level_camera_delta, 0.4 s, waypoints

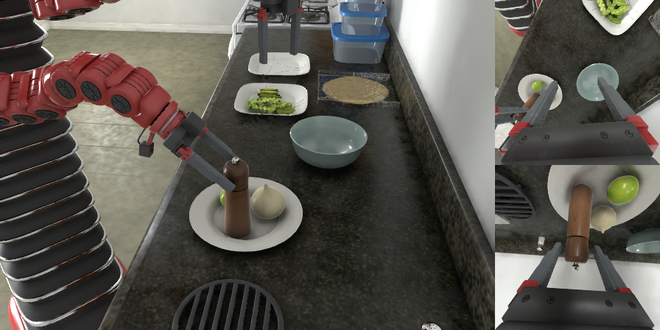R -35 470 655, 74 65 -18, 23 0 97, 64. L 67 348 957, 0 100 0, 80 0 60, 80. Camera 619, -1 57 82, 100 2 0

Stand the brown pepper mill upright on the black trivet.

R516538496500501499500 L500500501500500500500
